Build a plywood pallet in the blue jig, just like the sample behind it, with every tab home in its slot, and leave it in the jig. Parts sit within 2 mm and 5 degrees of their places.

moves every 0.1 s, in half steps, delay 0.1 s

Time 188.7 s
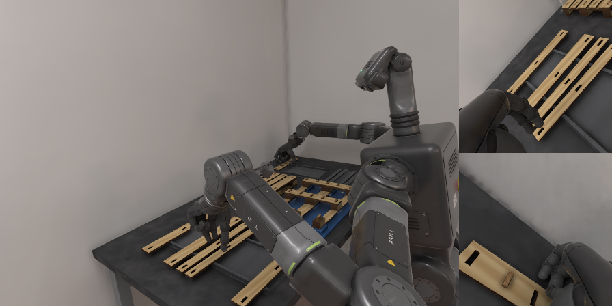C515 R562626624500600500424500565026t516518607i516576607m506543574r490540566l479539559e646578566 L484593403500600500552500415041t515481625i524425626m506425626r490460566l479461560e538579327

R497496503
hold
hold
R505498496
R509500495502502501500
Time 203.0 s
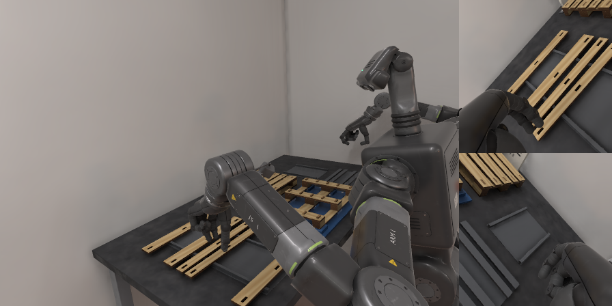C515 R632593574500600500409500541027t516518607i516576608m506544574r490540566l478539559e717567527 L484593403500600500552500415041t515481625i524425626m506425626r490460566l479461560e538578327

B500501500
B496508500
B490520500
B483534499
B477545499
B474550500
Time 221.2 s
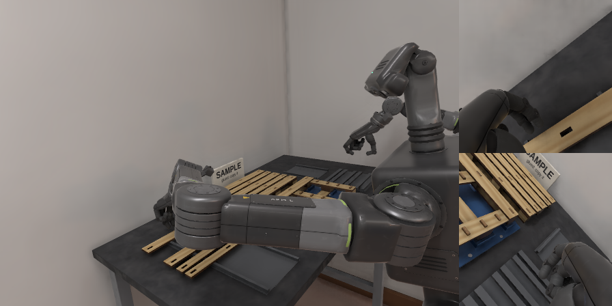C515 R622594537500600500409500542027t516518607i516576608m506544574r490540566l478539559e708567489 L448614462500600500575500434040t515481624i524426626m506425625r490460566l479461560e482559369

L495516504
L497524503500502500500
L498524499
L499520496
L499510496
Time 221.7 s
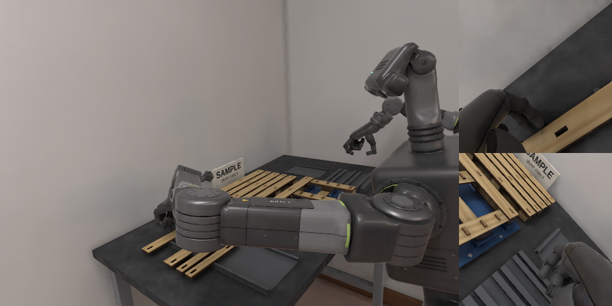C515 R622594537500600500409500541027t516518607i516576608m506544574r490540566l478539559e708567489 L447619463500600500574500433040t515481624i524426626m506425625r490460566l479461560e482562370

L501504498
L501500498
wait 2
Lt500495500i500507500m500505500
hold
Li499507500m500505500
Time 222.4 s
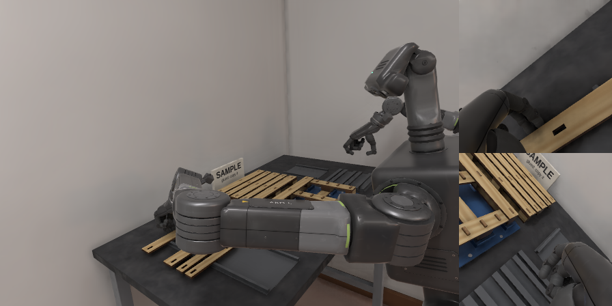C515 R622594537500600500409500542027t516518607i516576608m506544574r490540566l478539559e708567489 L447620463500600500574500433036t515479624i524429626m506428626r490460566l479461560e482562370

Lt500501500i499502499m500505500
Lt500497499i499504499m500501499
Lt500492499i500505499m500502499r500500499l500500499
Lt501486498i500506499m500503499r500500497l501500497
Lt501488498m500504499
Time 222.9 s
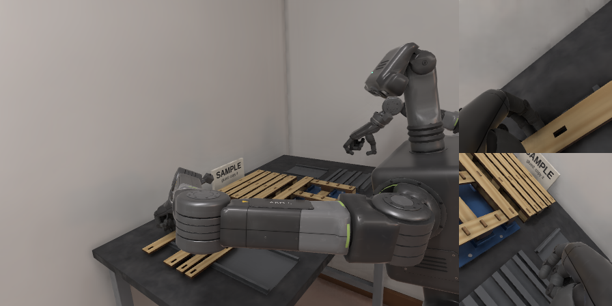C515 R622594537500600500409500542027t516518607i516576608m506544574r490540566l478539559e708567489 L447620463500600500574500433033t515479624i524431626m506431625r490460565l478461559e482562370

Li499507499m500505499r500500497
Li499507498m500505498r500500497l501500497
Lt501489498
hold
Lm500504499r500500497l500500498
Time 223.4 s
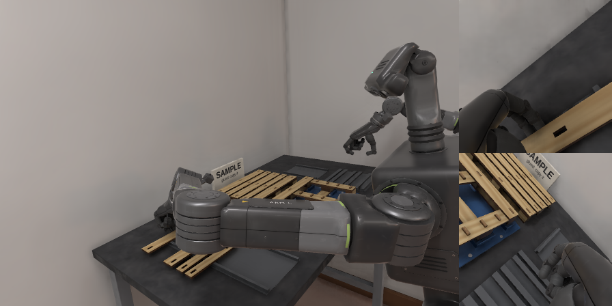C515 R622594537500600500409500542027t516518607i516576608m506544574r490540566l478539559e708567489 L447620463500600500574500433032t515478625i524432626m506431625r490460561l479461555e482562370

L499496498
L499482498
L501464498r500499498l500499498e502480499
L510442499e504470499
L526434503e505466496
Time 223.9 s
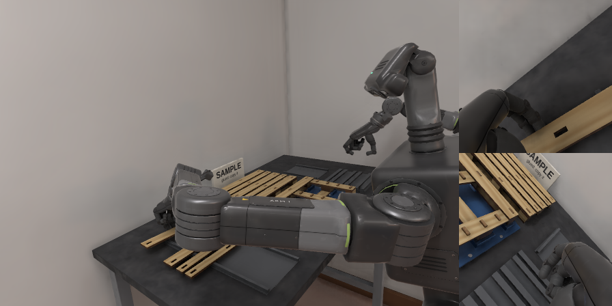C515 R622594537500600500409500542027t516518607i516576608m506544574r490540566l478539559e708567489 L447614463500600500575500433032t515478625i524432625m506431625r491459557l479460552e482559369

L557440511r499499499l500499499
L590462519
L608476524
L615484525501500498500r500498499l500499500e506480523
L613488525e509476533
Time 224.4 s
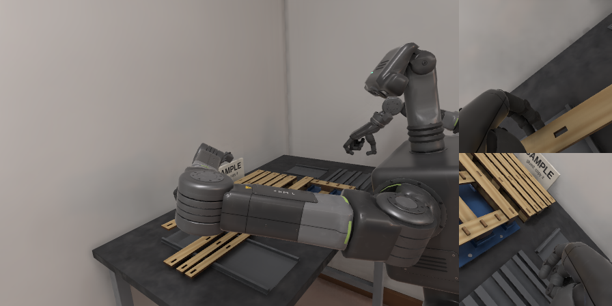C515 R622594537500600500409500542027t516518607i516576608m506544574r490540566l478539559e708567489 L468605468500600501575500433032t515478625i524432625m506431625r490458556l478459551e484553372

L615488525501500498500e509478535
L615490525e512478544
L615490525501500498500
L615490525
L615488525501500498500
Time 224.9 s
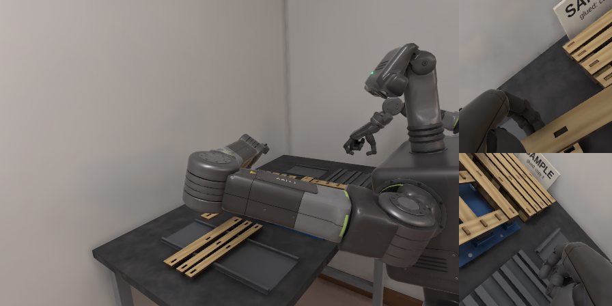C515 R622594537500600500409500542027t516518607i516576608m506544574r490540566l478539559e708568489 L497603475501600502575500434032t515478625i524432625m506431625r490457556l478458551e487548383

L615488525e526480565
L614490523501500498500e534476570
L615488525e538476572
L612490523501500498500e543478573
L615490525
